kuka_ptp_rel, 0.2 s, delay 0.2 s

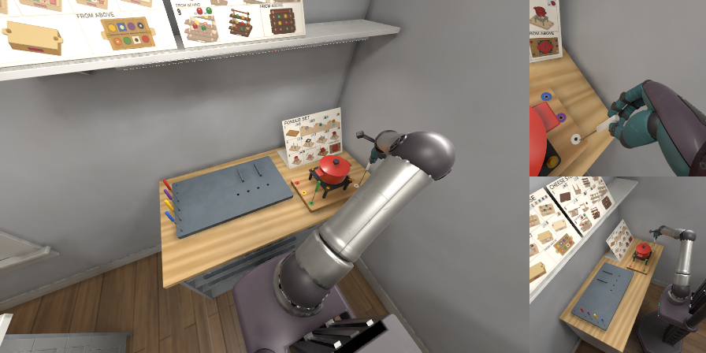R joints 75 49 21 73 -41 23 31, 379 -610 230, 2 -7 -100, 42 -90 7, 0, tips 14 38 123, 25 58 126, 6 49 124, -10 38 59, -22 40 52. Torso joints 810. Base. Camera 13 120 833, 60 -26 -76, -39 -92 0

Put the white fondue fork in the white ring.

PTP_REL {A1 -0.66, A2 0.45, A3 -0.52, A4 -0.30, A5 -0.16, A6 -0.22, A7 0.53}
GRIP(0.0)
